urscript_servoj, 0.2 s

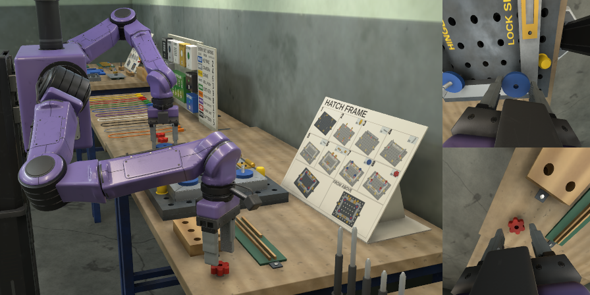R joints 150 123 40 102 -74 -124 -100, 341 -586 871, 0 -1 -100, 73 68 0, 55. L joints 121 32 54 126 82 72 140, 367 89 922, 0 0 -100, -98 22 0, 57. Torso joints 753. Base. Camera 50 -1551 1384, 28 92 -27, 95 -30 -1
servoj([2.6117, 2.1452, 0.7016, 1.7732, -1.2876, -2.1644, -1.7443]) # right
rq_move(106) # right
servoj([2.1171, 0.5574, 0.9435, 2.2049, 1.4398, 1.2488, 2.4502]) # left
rq_move(99) # left
set_torso([0.753])
set_base([0.000, 0.000, 0.0000])

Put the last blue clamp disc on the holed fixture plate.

servoj([2.1016, 0.5505, 0.9349, 2.2012, 1.4248, 1.2346, 2.4638]) # left
rq_move(130) # left
set_base([0.000, 0.000, 0.0001])
